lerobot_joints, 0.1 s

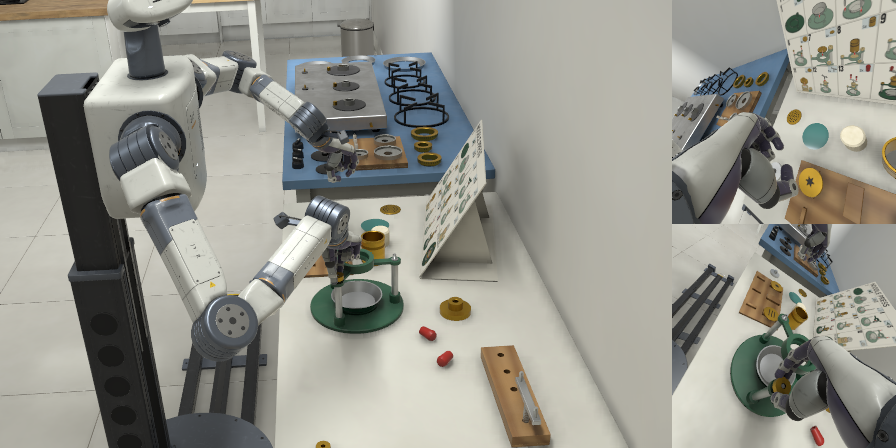R joints 27 39 -45 120 60 -71 -19, 405 -71 143, -1 1 -100, 27 96 1, 19, tips 13 28 124, 22 59 125, 9 64 125, -10 43 56, -22 42 51. L joints 49 72 -72 128 32 -90 105, 441 355 172, 0 0 -100, -70 -72 0, 12, tips 17 -28 107, 17 -66 108, 7 -44 74, -10 -40 66, -21 -39 59. Torso joints 739. Base. Camera 390 -1559 1047, 1 89 -47, 100 -4 -4
{"right_j1.pos": 26.6, "right_j2.pos": 38.6, "right_j3.pos": -45.2, "right_j4.pos": 120.0, "right_j5.pos": 60.3, "right_j6.pos": -71.1, "right_j7.pos": -18.8, "right_grip.pos": 20, "right_thumb_x.pos": 13.1, "right_thumb_y.pos": 27.6, "right_thumb_z.pos": 124.3, "right_index_x.pos": 22.2, "right_index_y.pos": 59.4, "right_index_z.pos": 125.0, "right_middle_x.pos": 9.1, "right_middle_y.pos": 64.2, "right_middle_z.pos": 125.4, "right_ring_x.pos": -9.9, "right_ring_y.pos": 43.1, "right_ring_z.pos": 55.7, "right_little_x.pos": -21.9, "right_little_y.pos": 41.9, "right_little_z.pos": 51.0, "left_j1.pos": 49.1, "left_j2.pos": 71.9, "left_j3.pos": -71.8, "left_j4.pos": 128.3, "left_j5.pos": 31.6, "left_j6.pos": -90.2, "left_j7.pos": 104.6, "left_grip.pos": 12, "left_thumb_x.pos": 17.2, "left_thumb_y.pos": -27.9, "left_thumb_z.pos": 106.7, "left_index_x.pos": 17.3, "left_index_y.pos": -65.9, "left_index_z.pos": 107.8, "left_middle_x.pos": 6.6, "left_middle_y.pos": -43.8, "left_middle_z.pos": 74.0, "left_ring_x.pos": -9.6, "left_ring_y.pos": -40.3, "left_ring_z.pos": 65.7, "left_little_x.pos": -21.4, "left_little_y.pos": -39.3, "left_little_z.pos": 59.4, "t1.pos": 739.1, "forward.pos": 0.0, "left.pos": 0.0, "turn_left.pos": 0.0}

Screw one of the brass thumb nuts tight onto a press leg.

{"right_j1.pos": 26.6, "right_j2.pos": 38.6, "right_j3.pos": -45.1, "right_j4.pos": 120.1, "right_j5.pos": 60.0, "right_j6.pos": -71.1, "right_j7.pos": -18.6, "right_grip.pos": 27, "right_thumb_x.pos": 13.1, "right_thumb_y.pos": 23.6, "right_thumb_z.pos": 124.3, "right_index_x.pos": 22.2, "right_index_y.pos": 64.4, "right_index_z.pos": 125.0, "right_middle_x.pos": 11.1, "right_middle_y.pos": 68.2, "right_middle_z.pos": 125.4, "right_ring_x.pos": -10.0, "right_ring_y.pos": 42.5, "right_ring_z.pos": 55.9, "right_little_x.pos": -21.3, "right_little_y.pos": 41.5, "right_little_z.pos": 51.3, "left_j1.pos": 49.1, "left_j2.pos": 71.9, "left_j3.pos": -71.8, "left_j4.pos": 128.3, "left_j5.pos": 31.6, "left_j6.pos": -90.2, "left_j7.pos": 104.6, "left_grip.pos": 12, "left_thumb_x.pos": 17.2, "left_thumb_y.pos": -27.8, "left_thumb_z.pos": 106.7, "left_index_x.pos": 17.7, "left_index_y.pos": -66.1, "left_index_z.pos": 107.8, "left_middle_x.pos": 6.6, "left_middle_y.pos": -43.8, "left_middle_z.pos": 74.1, "left_ring_x.pos": -9.7, "left_ring_y.pos": -40.2, "left_ring_z.pos": 65.5, "left_little_x.pos": -21.0, "left_little_y.pos": -39.3, "left_little_z.pos": 58.6, "t1.pos": 739.0, "forward.pos": 0.0, "left.pos": 0.1, "turn_left.pos": 0.0}
